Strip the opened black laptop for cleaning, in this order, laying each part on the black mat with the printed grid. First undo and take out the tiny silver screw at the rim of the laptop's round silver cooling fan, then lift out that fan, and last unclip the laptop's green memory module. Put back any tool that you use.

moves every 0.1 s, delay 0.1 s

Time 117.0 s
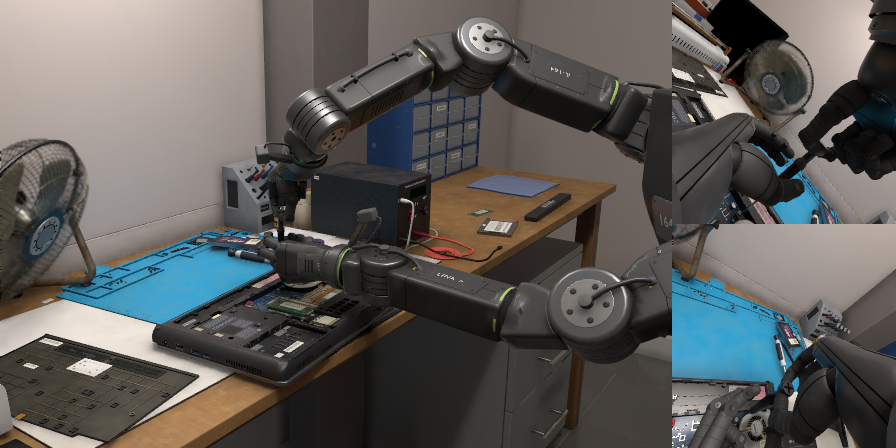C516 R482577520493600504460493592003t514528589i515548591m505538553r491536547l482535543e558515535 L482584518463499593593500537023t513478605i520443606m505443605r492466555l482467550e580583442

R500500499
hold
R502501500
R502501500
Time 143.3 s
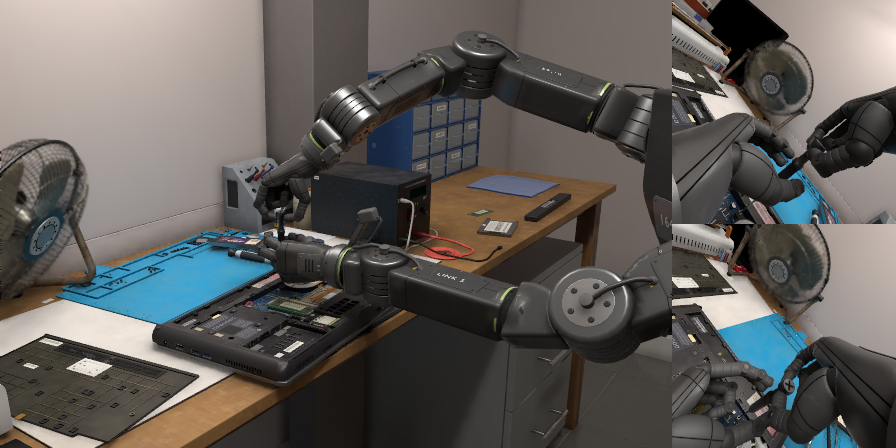C516 R482578520494600496401494515003t516528589i516548590m505538553r491536547l482535543e564520565 L483583518463499593593500537023t513478605i520443606m505443605r492466555l482467550e580583442

R500503499499445501500
R499503499499445501500
R498503500499445501500
R499503500499444501500
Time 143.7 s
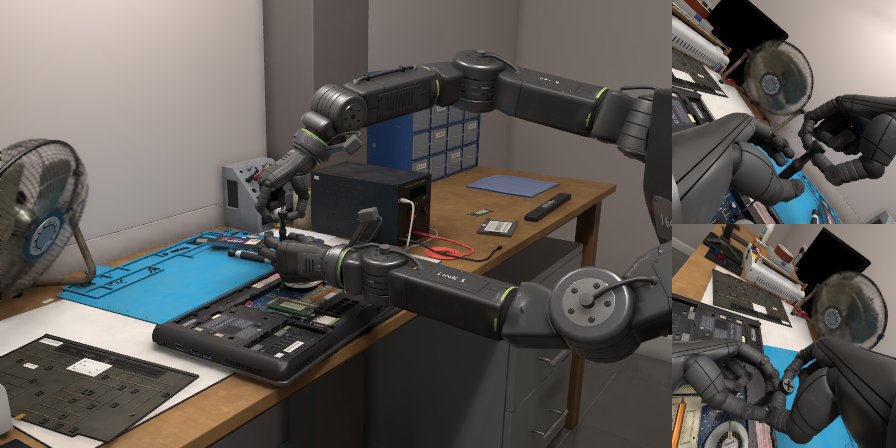C516 R482578519497600494411495455003t517527589i516548590m505538553r491536547l482535543e566528574 L483583518463499593593500537023t513478605i520443606m505443605r492466555l482467550e580583442

R500503499498444501500
R501503498498446500500e476524459
R501503497498448500500
R502499497498460500500
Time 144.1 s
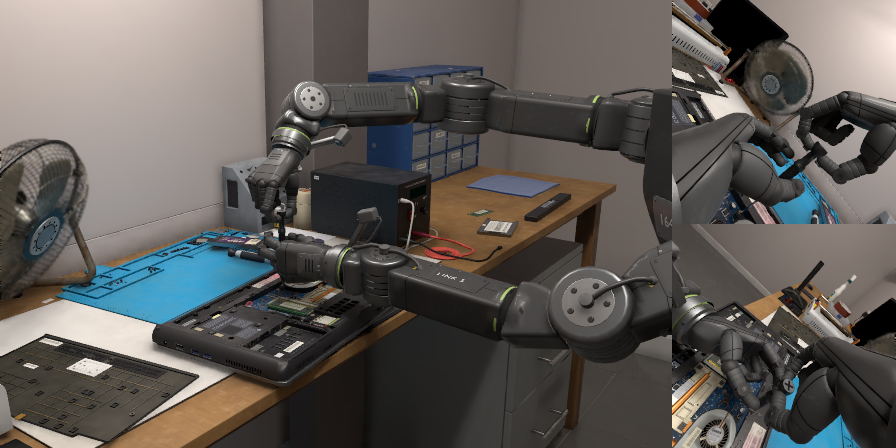C516 R481578520502600493454495412003t517527589i516548590m505538553r491536547l482535543e561537568 L483584518463500593593500537023t513478605i520443606m505443605r492466555l482467550e580583442

R503495497
R503494498500500500500
R503495500501522500500e515493536
R504495501500537501500t501513494
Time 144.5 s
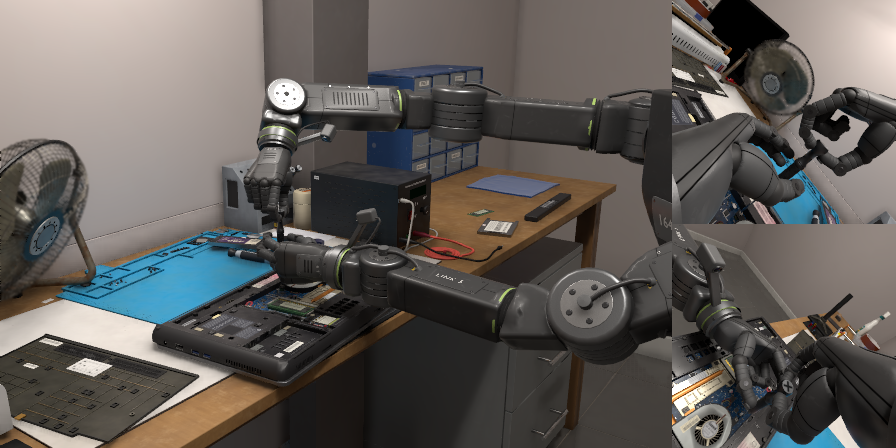C516 R481577519503600493474494404003t515527590i516548591m505538553r491536547l482535543e556539555 L482584518463499593593500537023t513478605i520443606m505443605r492466555l482467550e580583442

R504497500499548501500
R503498499499557501500
R503498498499562501500e519466522
R503498498498564501500
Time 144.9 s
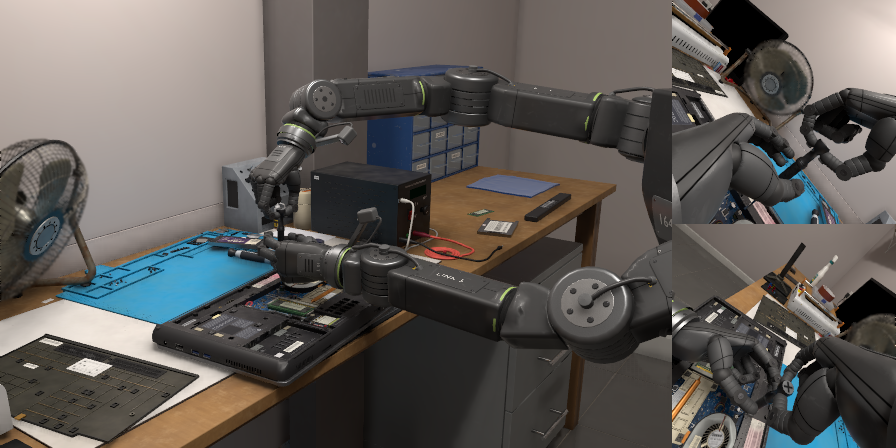C516 R481577520499600494427495432003t514527590i516548591m505538553r491536547l482535543e563534571 L482584518463499593593500537023t513478605i520443606m505443605r492466555l482467550e580583442

R503498499498564502500
R503498500499567502500e495466474
R502497500500570502500
R501497500501573502500
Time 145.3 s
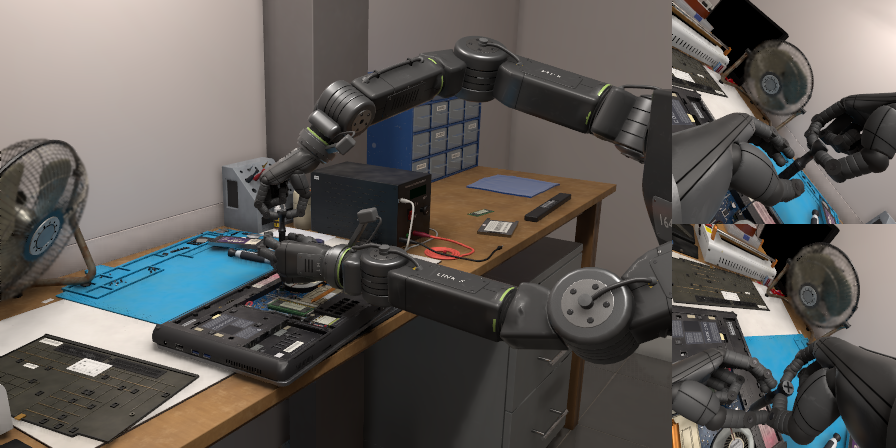C516 R482577520495600494400495500003t514527590i516548591m505538553r491536547l482535543e566522571 L482584518463499593593500537023t513478605i520443606m505443605r492466555l482467550e580583442

R501497500502574502500e477488434
R502498499502575501500e478491420
R503499498502569500500e484490408
R503497497502549501500
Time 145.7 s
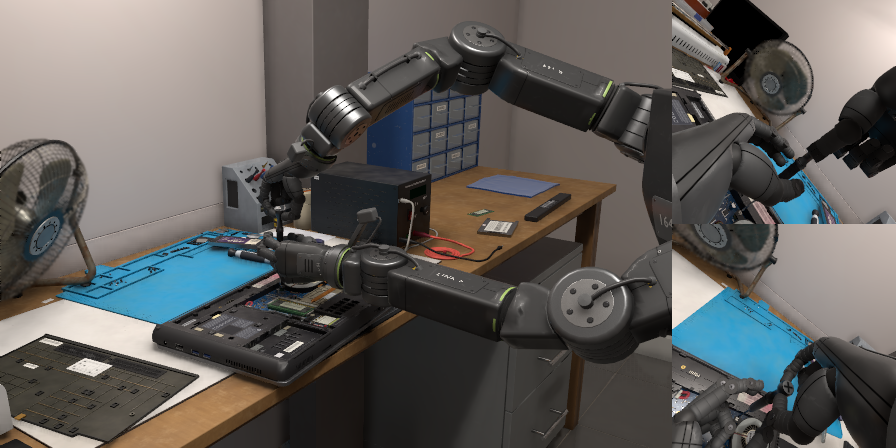C516 R482578521493600501440495580003t514527590i516548591m505538553r491536547l482535543e559515545 L482584518463499593593500537023t513478605i520443606m505443605r492466555l482467550e580583442

hold
R502496498t503514493e497501479
hold
hold
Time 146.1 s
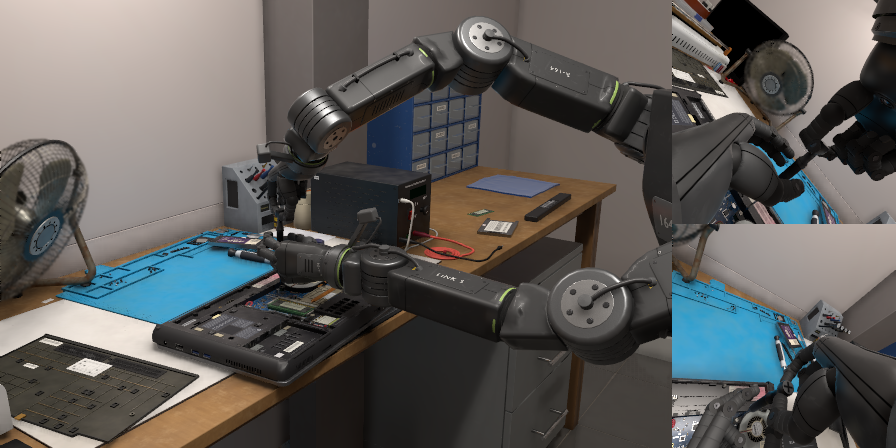C516 R482577520492600504460493591003t515527590i516548591m505538553r491536547l482535543e558514536 L482584518463499593593500537023t513478605i520443606m505443605r492466555l482467550e580583442

hold
hold
hold
R503499499
R504499498
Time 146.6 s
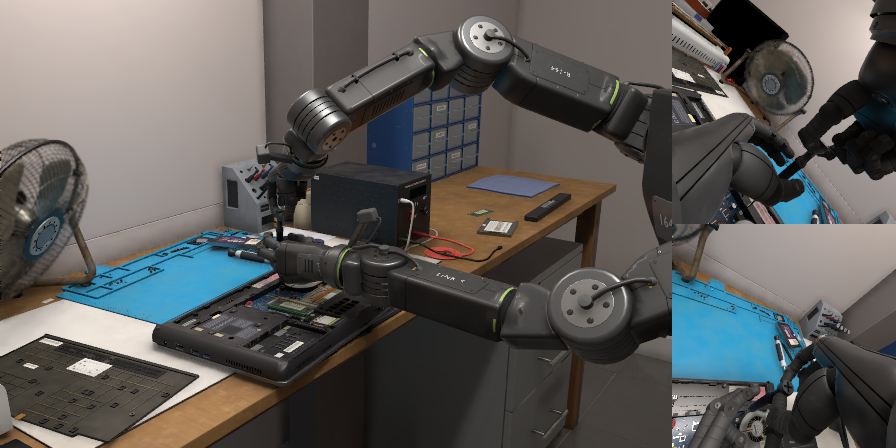C516 R482577520493600504460493591003t515527590i516548591m505538553r491536547l482535543e559514535 L482584518463499593593500537023t513478605i520443606m505443605r492466555l482467550e580583442

R504500498
hold
R502501499
R501502499
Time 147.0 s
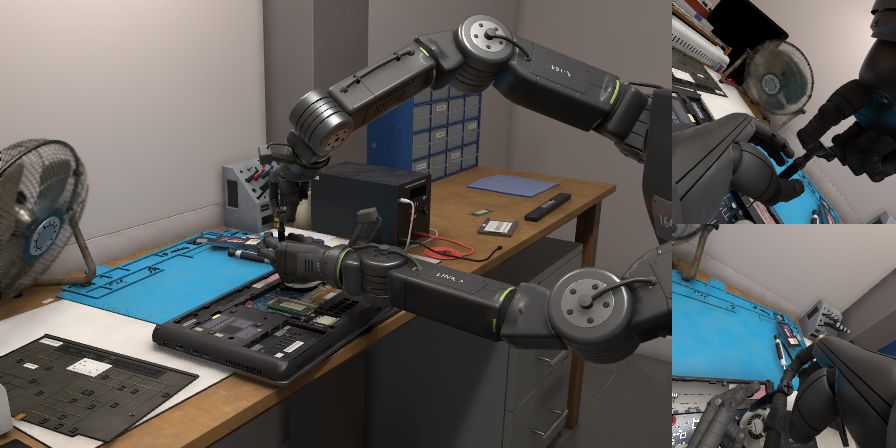C516 R483577520492600504460493591003t515527590i516548591m505538553r491536547l482535543e559514535 L482584518463499593593500537023t513478605i520443606m505443605r492466555l482467550e580583442

hold
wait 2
R501501500
R501503500
hold
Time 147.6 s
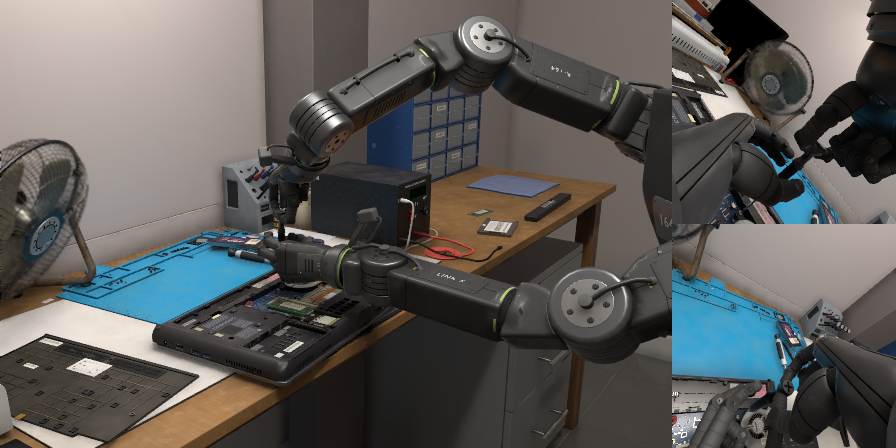C516 R483578520492600504460493591003t515527589i516548591m505538553r491536547l482535543e558514535 L482584518463499593593500537023t513478605i520443606m505443605r492466555l482467550e580583442

R502504500500497500500
R501503500500483500500
R500503501500466499500
R500504501500453499500e509498554
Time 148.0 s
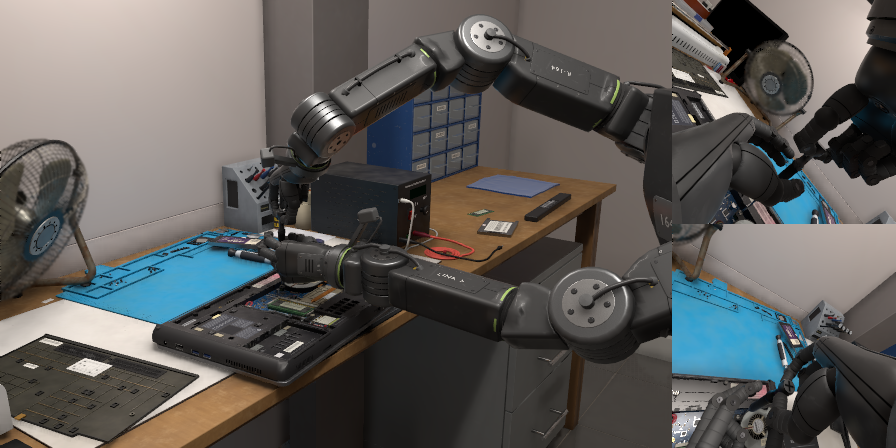C516 R483578520492600504456493589003t515528589i516548590m505538553r491536547l482535543e559513536 L483583518463499593593500537023t513478605i520443606m505443605r492466555l482467550e580583442

R500504501500446499500e509513567
R500503500499444500500e510528573
R499503500499444501500e512534567
R499502501499444501500t501513495i502488494
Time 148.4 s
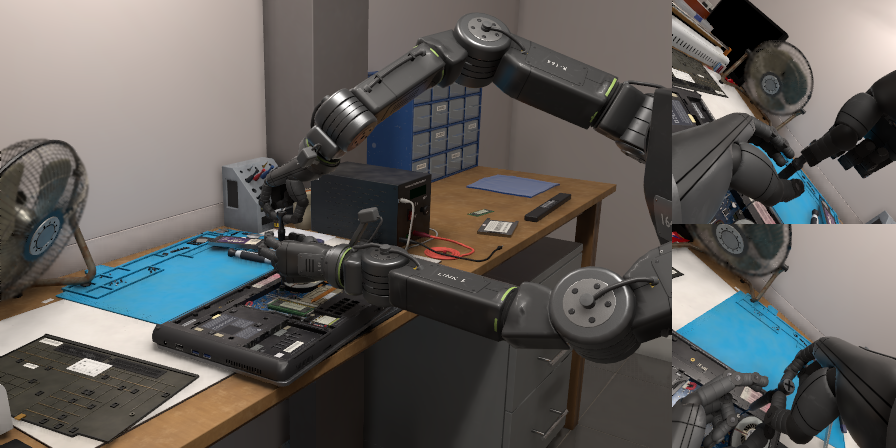C516 R482578520493600500415494552003t517527589i516548590m505538553r491536547l482535543e562515555 L483583518463499593593500537023t513478605i520443606m505443605r492466555l482467550e580583442

R499502501500445501500
R499502500500444501500
R499503500499444501500
R499502500499444501500
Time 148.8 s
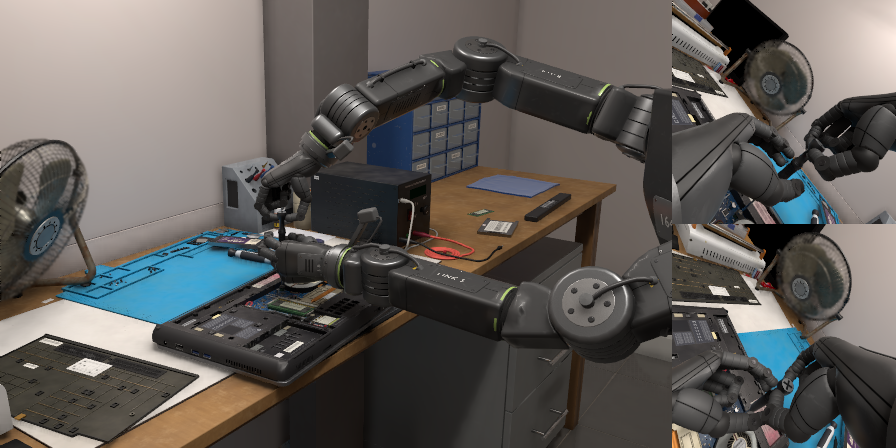C516 R482578520495600495400494492003t519527589i516548590m505538553r491536547l482535543e565523571 L483583518463499593593500537023t513478605i520443606m505443605r492466555l482467550e580583442

R499502500499445501500
R499503500499444501500t497513494
R500503498498444501500
R501503498498446500500e477522459
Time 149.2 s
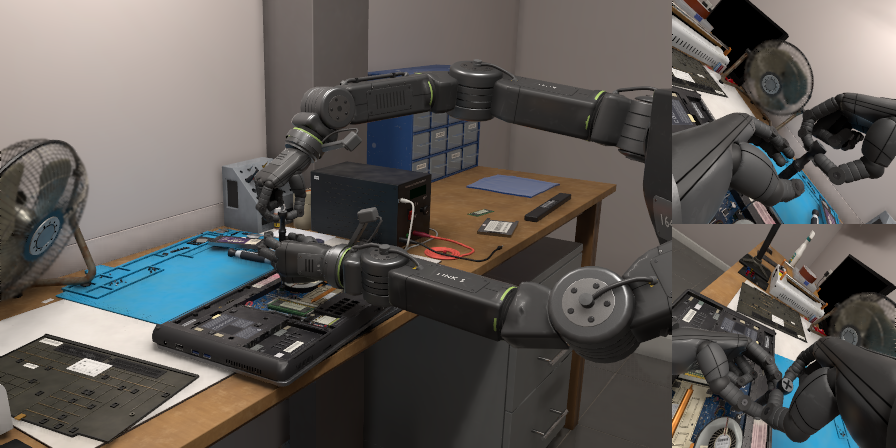C516 R482578520499600494424495435003t520528589i515548590m505538553r491536547l482535543e564533573 L483584518463500593593500537023t513478605i520443606m505443605r492466555l482467550e580583442

R501503497498449500500
R502499497498461500500
R503495497
R503493498500500500500t496513494
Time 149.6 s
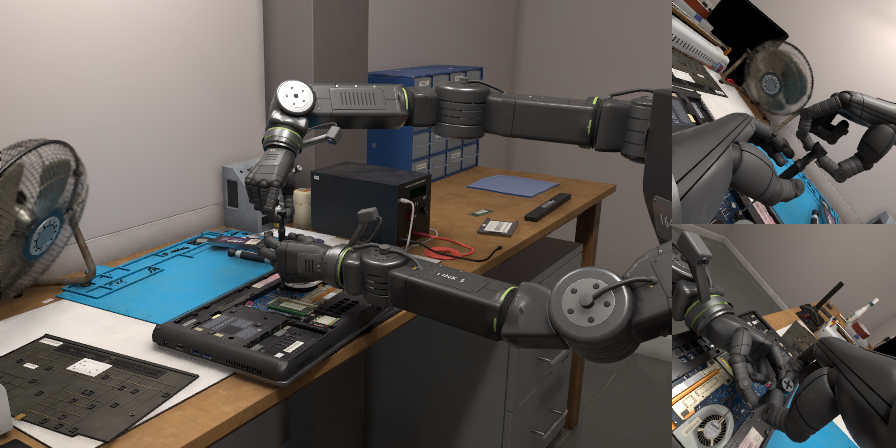C516 R481578519503600492471494405003t520528589i515548590m505538553r491536547l482535543e557539558 L483584518463499593593500537023t513478605i520443606m505443605r492466555l482467550e580583442

R503494500501522500500
R503495501500537501500
R503497500500548501500
R503497499499556501500e524474538
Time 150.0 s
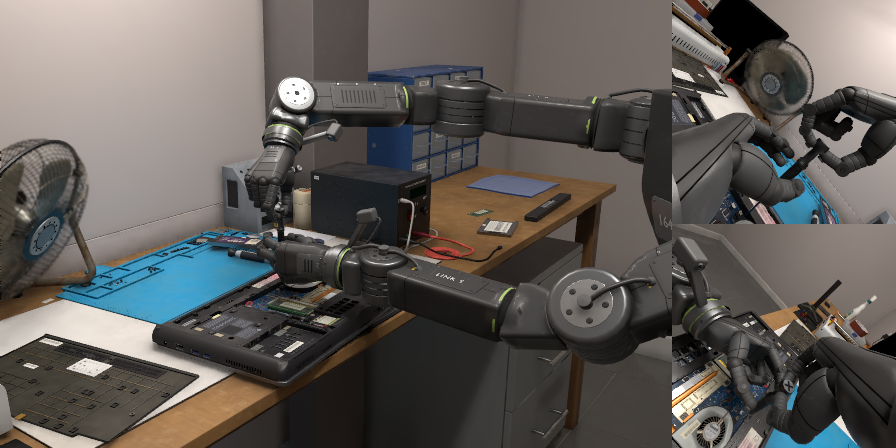C516 R481577520502600493459495409002t515528589i515549592m505538553r491536547l482535543e559537564 L482584518463499593593500537023t513478605i520443606m505443605r492466555l482467550e580583442

R503498498499562501500i503486491
R503498499498564502500
R503498499499564502500
R503498499499567502500
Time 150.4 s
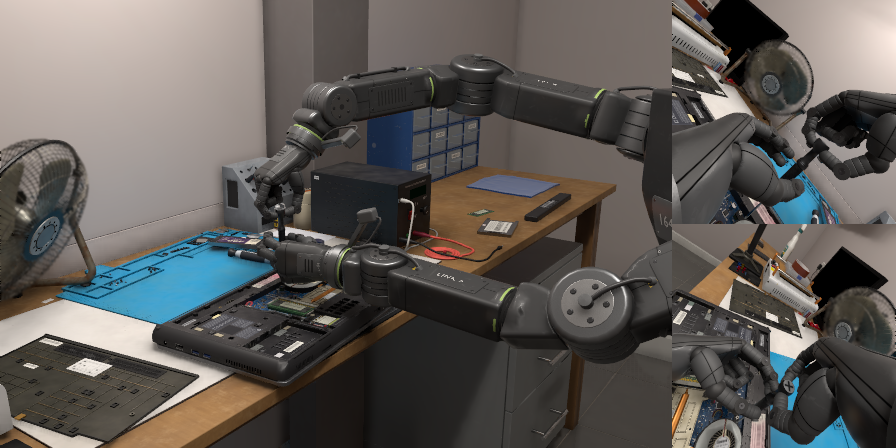C516 R481577520498600494411495455002t514528589i515549592m505538553r491536547l482535543e566527574 L482584518463499593593500537023t513478605i520443606m505443605r492466555l482467550e580583442

R502498500500570502500e487473460
R501497500501573502500
R500496500502574502500e478486433
R501498499502575501500e478493420
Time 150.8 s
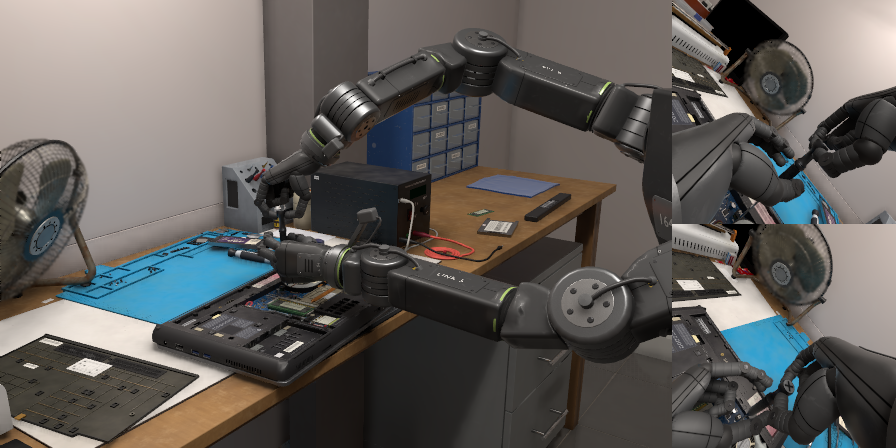C516 R482577520494600496405495530002t514528589i516549592m505538553r491536547l482535543e564518564 L482584518463499593593500537023t513478605i520443606m505443605r492466555l482467550e580583442

R503499498502569500500e484492409
R503497497502549501500
R503495496e496498456
Re498500479
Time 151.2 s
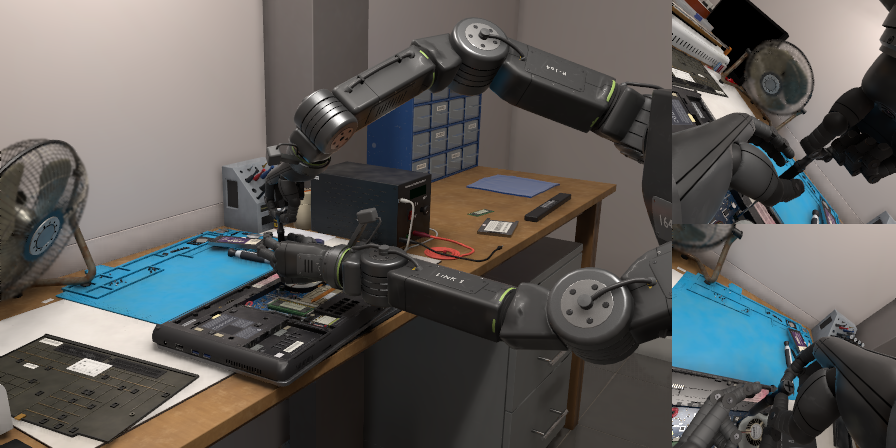C516 R482577521493600503453494588002t514528589i516549592m505538553r491536547l482535543e559515539 L482584518463499593593500537023t513478605i520443606m505443605r492466555l482467550e580583442

hold
hold
hold
hold
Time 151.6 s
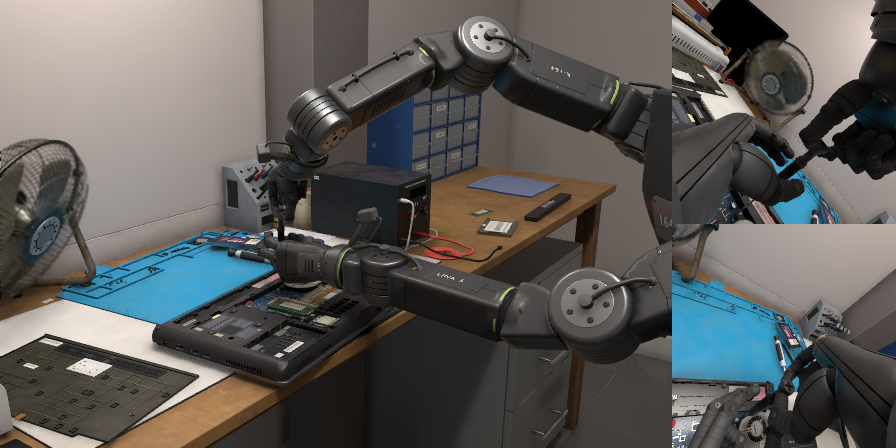C516 R482576520492600504460493591002t514528589i516549592m505538553r491536547l482535543e559514535 L482584518463499593593500537023t513478605i520443606m505443605r492466555l482467550e580583442

R501499500
R500499502
R499499504
R499500504
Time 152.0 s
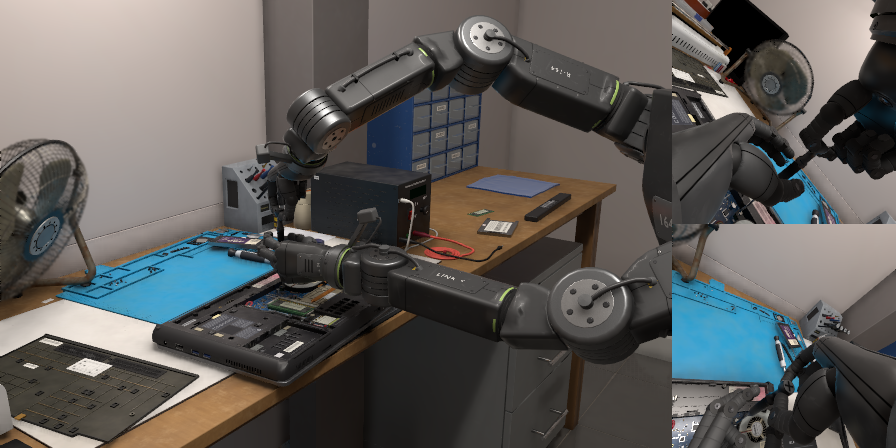C516 R482577521493600504460493591002t514528589i516549592m505538553r491536547l482535543e558514535 L482584518463499593593500537023t513478605i520443606m505443605r492466555l482467550e580583442

R500501502t503513494
R501502501
hold
hold
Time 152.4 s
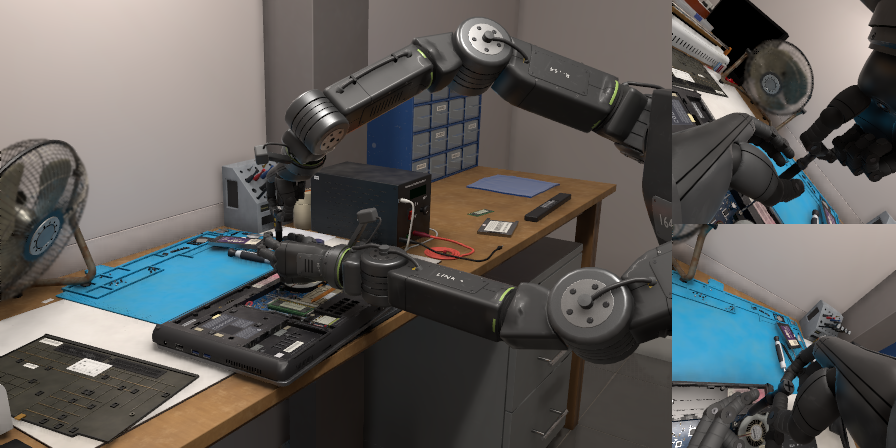C516 R481577521493600504460493591002t515528589i516549592m505538553r491536547l482535543e558515535 L482584518463499593593500537023t513478605i520443606m505443605r492466555l482467550e580583442

R501501499
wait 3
R502502499
R502503499
R501504499
R501505500500497500500
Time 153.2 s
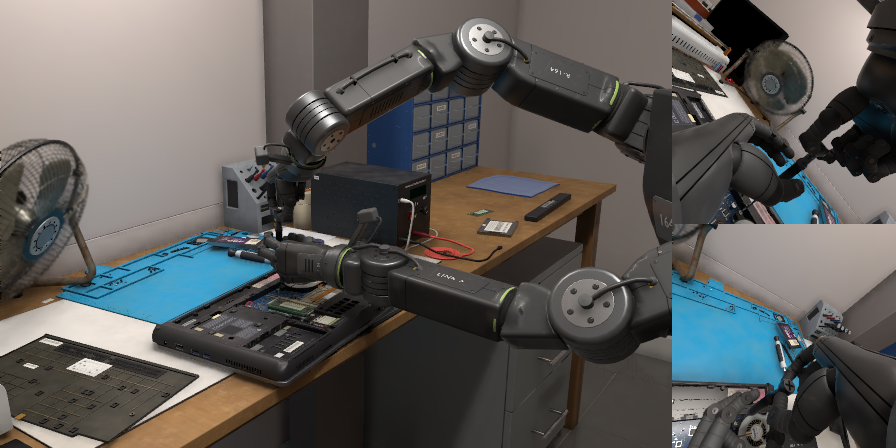C516 R481577521492600504460493591002t515528589i516548591m505538553r491536547l482535543e558515535 L483584518463499593593500537023t513478605i520443606m505443605r492466555l482467550e580583442

R501504499500483500500
R502505498500466499500t502512496e508492537
R503504497500453499500e509500557
R503504497500446499500e510514569
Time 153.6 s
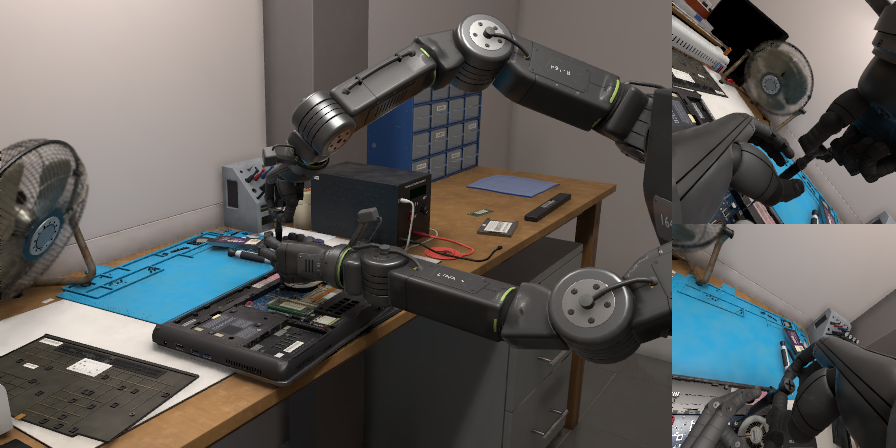C516 R481578521492600503447493584002t516528589i516548591m505538553r491536547l482535543e559513540 L483583518463499593593500537023t513478605i520443606m505443605r492466555l482467550e580583442

R502504497499444500500e511527571
R501503498499444501500e513530563
R501503499499444501500
R500503500500444501500
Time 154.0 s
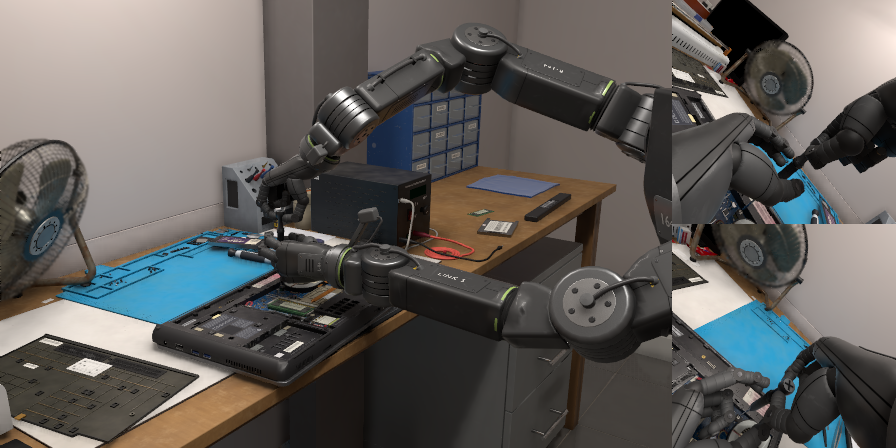C516 R482578520493600498405494531003t517527589i516548590m505538553r491536547l482535543e564520566 L483584518463499593593500537023t513478605i520443606m505443605r492466555l482467550e580583442

R500503500500444501500t499513495i502488494
R499504500500445501500
R499504499499445501500
R499503500499445501500
